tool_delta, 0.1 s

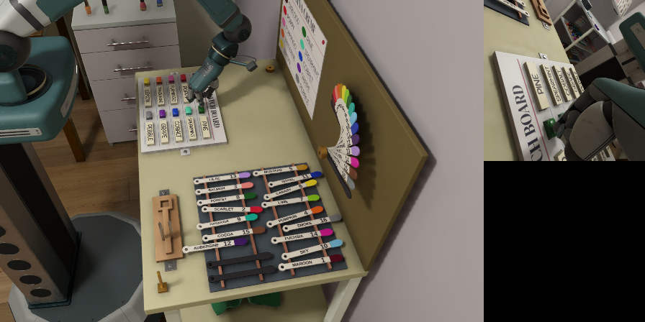R -104 797 932, -13 99 11, -75 -3 -66, 0, tips 21 44 80, 18 46 124, 6 44 75. Base. Camera 1633, 1 75 67, 100 -2 0

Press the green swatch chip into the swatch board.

R502500514500500500500t500500500i499502500m500500500
